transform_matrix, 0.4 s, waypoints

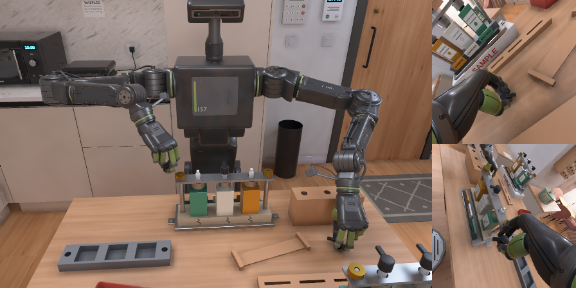R 376 -151 176, 0 0 -100, 68 73 0, 12, tips 15 33 123, 25 59 125, 5 60 125, -10 43 56, -22 42 51. L 532 327 16, 0 -1 -100, -99 12 -1, 12, tips 18 -33 123, 24 -59 125, 4 -61 124, -11 -43 56, -22 -42 51. Base. Camera 1160 -41 664, -88 4 -47, 4 100 0
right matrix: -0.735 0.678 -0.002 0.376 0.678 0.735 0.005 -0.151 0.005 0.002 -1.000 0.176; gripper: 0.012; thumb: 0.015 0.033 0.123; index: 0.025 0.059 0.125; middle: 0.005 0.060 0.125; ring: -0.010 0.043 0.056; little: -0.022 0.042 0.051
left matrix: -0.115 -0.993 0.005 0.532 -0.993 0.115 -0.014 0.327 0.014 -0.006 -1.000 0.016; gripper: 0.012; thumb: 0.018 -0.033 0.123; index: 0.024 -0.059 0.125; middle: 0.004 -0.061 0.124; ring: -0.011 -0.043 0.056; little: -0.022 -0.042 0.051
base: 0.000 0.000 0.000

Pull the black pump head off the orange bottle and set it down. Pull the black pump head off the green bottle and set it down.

right matrix: -0.627 0.779 -0.004 0.387 0.779 0.627 0.006 -0.188 0.007 0.001 -1.000 0.095; gripper: 0.000; thumb: 0.017 0.056 0.114; index: 0.021 0.046 0.120; middle: 0.006 0.048 0.120; ring: -0.010 0.043 0.055; little: -0.021 0.041 0.051
left matrix: -0.118 -0.993 0.005 0.532 -0.993 0.117 -0.015 0.327 0.014 -0.007 -1.000 0.016; gripper: 0.000; thumb: 0.018 -0.061 0.111; index: 0.021 -0.045 0.120; middle: 0.005 -0.045 0.117; ring: -0.010 -0.042 0.056; little: -0.022 -0.042 0.050
